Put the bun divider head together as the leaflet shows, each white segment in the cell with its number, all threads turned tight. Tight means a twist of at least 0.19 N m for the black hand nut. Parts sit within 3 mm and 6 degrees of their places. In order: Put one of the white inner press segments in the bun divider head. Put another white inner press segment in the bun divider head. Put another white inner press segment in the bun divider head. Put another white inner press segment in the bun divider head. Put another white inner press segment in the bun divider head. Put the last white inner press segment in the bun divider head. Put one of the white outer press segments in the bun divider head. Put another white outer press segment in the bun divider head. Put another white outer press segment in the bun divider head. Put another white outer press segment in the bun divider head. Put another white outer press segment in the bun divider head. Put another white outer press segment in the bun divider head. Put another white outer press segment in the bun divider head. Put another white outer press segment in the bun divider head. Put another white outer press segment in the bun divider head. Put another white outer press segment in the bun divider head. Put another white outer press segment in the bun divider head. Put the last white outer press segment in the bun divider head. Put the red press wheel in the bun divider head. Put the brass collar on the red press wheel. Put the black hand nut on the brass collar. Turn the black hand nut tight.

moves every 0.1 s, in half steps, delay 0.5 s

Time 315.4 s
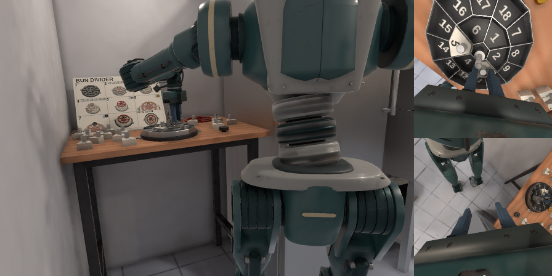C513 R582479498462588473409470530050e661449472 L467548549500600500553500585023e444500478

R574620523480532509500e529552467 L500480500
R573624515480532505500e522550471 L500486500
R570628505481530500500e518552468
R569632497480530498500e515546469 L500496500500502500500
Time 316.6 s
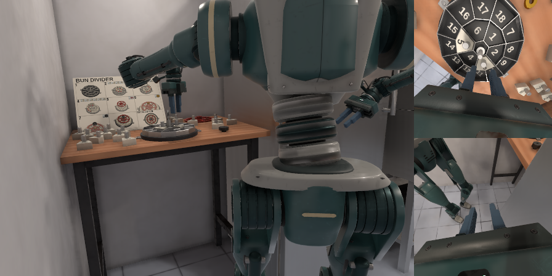C513 R629554513421559482464480591030e683493455 L467538549500600500555500584030e444497478

R498498501
hold
hold
hold
R523558486490512497500 L499500498499502498500
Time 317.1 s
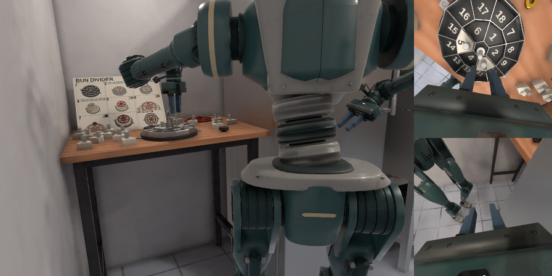C513 R630555513421559483465480592030e684494454 L466538549500600499555501583030e444497479

R544616470482524491500 L497500497499506498500
R549638457480530490500e498542484 L497500497499508498500
R545636452479530488500 L496500495499508498500
R538636446479530488500 L493500492499512496500
R532636440479530488500 L492500490497518497500
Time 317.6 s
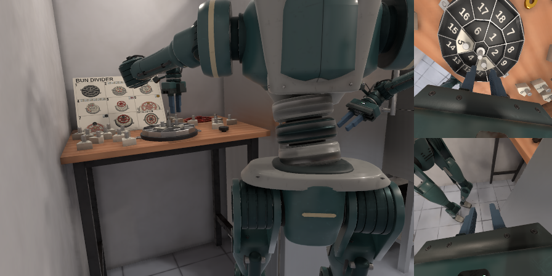C513 R630555513421559483465480591030e683494454 L466538549500600499555501583030e444497479

R526634434479532488500 L489500487496522495500
R517628433481534488500 L486500486496524495500
R510626426481536490500 L486500486494526496500
R506626420481540490500e474562467 L486500486494526496500
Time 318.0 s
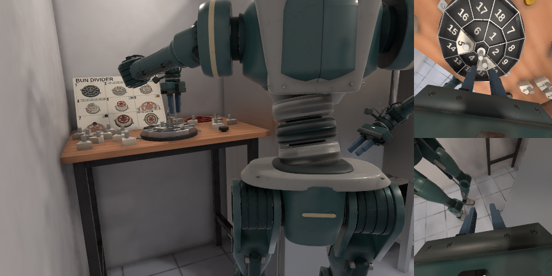C513 R638579506422562488481494598030e683503451 L466538548501600499559500581030e443497478

R502622416481544490500e472560461 L489498487494526496500
R499618413481548488500e466564452 L488500485494526496500
R497614408483552487500e462562441 L486500486495526498500
R501608406482556485500 L486500484495526498500
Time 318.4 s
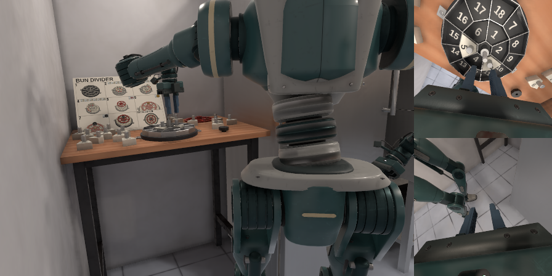C513 R645612491426567497508513599030e679517446 L464538545505600496571500570030e442496476

R509600406483560483500 L486500486495524498500
R518588407484560480500 L489500487495520498500
R532574404486560477500 L490498491495516498500
R543564404484560474500 L494500494496514499500
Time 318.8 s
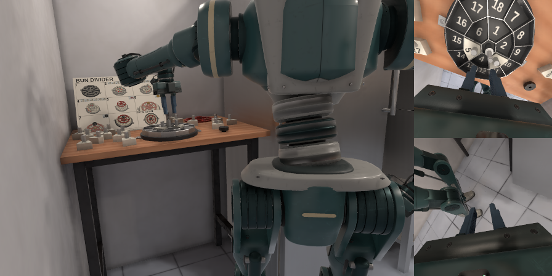C513 R646636475431572508536524590030e672531437 L461538543506599491583500556030e441495475

R554552400484558472500 L496500495497510499500
R560542400483556470500 L496500495498508501500
R562528406486548471500 L494500496498506501500
R555520415487540475500 L497500497500506500500
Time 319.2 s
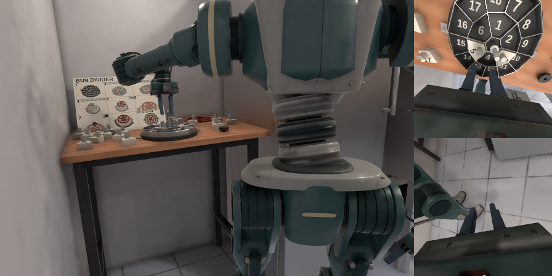C513 R648661452451583527577528557030e662543422 L458538539506599485593500538030e440495474

R539510442490528482500 L497500499499504498500
R520504472495514491500
R509502490496504495500 L500500500
hold
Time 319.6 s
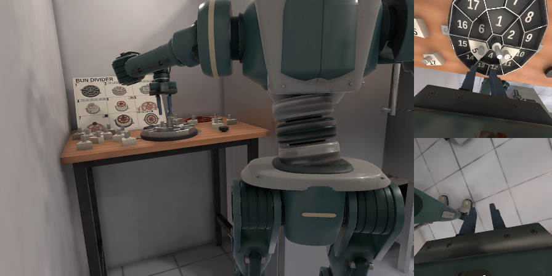C513 R659673430482593531598514515030e654548409 L457538538505598482595500530030e440494474

R499500503500500500500
hold
hold
hold
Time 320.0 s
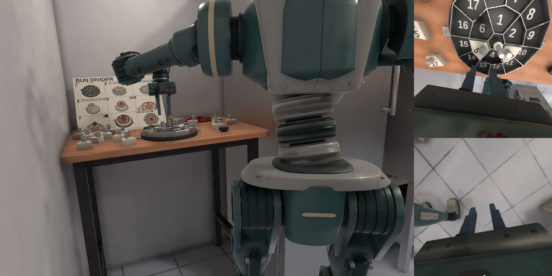C513 R667676417500597526600502493030e650550403 L456538537506598481596500527030e440494474

B503501504
B511502514
B521504528
B532507542
B542510554
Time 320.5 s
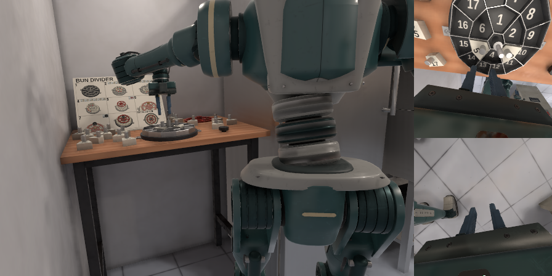C513 R668676416502597525600500492030e650550403 L456538537506598481596500527030e440494474

B548512563
B552513569
B554514573
B553514571
